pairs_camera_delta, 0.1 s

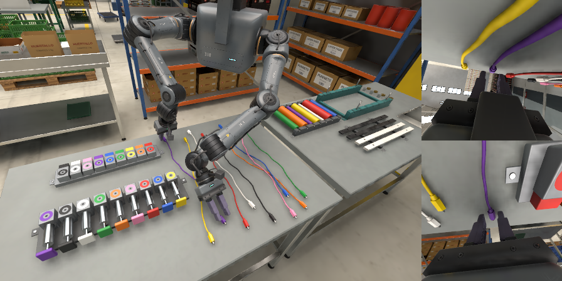R -231 -21 994, -25 51 83, -85 30 -44, 28. L 40 259 696, 43 90 -11, 81 -33 48, 28. Base. Camera 678, 7 -76 -65

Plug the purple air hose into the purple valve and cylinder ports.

R: position x=+0 y=+8 z=+6 rotation rx=-0.2 ry=-0.1 rz=-0.1 | L: position x=-1 y=+8 z=+6 rotation rx=+0.1 ry=+0.2 rz=+0.2 | base forward=+0 left=+0 turn_left=+0.0
